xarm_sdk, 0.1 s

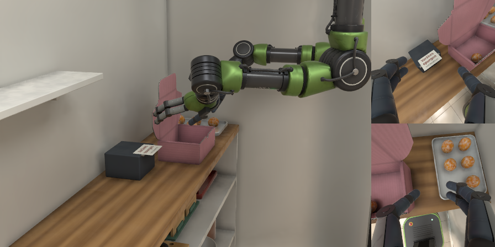R 501 -174 106, 49 -13 -86, -9 -99 9, 52, tips 0 -35 145, 12 34 146, -12 34 146. L 502 222 180, 72 -37 -59, -61 -74 -28, 101, tips 0 59 146, 12 -58 146, -12 -58 146. Base. Camera 124 1448 534, 26 -92 -28, -96 -27 -1
right.set_servo_cartesian([501.3, -173.8, 106.4, 173.8, -29.9, -2.1])
right.set_gripper_position(348)
right.move_thumb(0.0, -34.9, 145.0)
right.move_index(11.5, 33.8, 146.4)
right.move_middle(-11.5, 33.7, 146.5)
left.set_servo_cartesian([502.3, 222.4, 180.0, -154.7, -49.3, -59.1])
left.set_gripper_position(679)
left.move_thumb(0.0, 59.4, 145.5)
left.move_index(11.5, -58.5, 146.4)
left.move_middle(-11.5, -58.5, 146.4)
base.move(0.0, 0.0, 0.0)

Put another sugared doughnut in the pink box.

right.set_servo_cartesian([500.0, -247.1, 94.9, 169.5, -38.1, -7.5])
right.set_gripper_position(352)
right.move_thumb(0.0, -35.2, 145.0)
right.move_index(11.5, 34.4, 146.5)
right.move_middle(-11.5, 34.1, 146.5)
left.set_servo_cartesian([502.1, 222.5, 180.0, -154.6, -49.3, -59.1])
left.set_gripper_position(680)
left.move_thumb(0.0, 59.7, 145.5)
left.move_index(11.5, -58.4, 146.1)
left.move_middle(-11.5, -58.4, 146.1)
base.move(0.1, -0.1, 0.0)
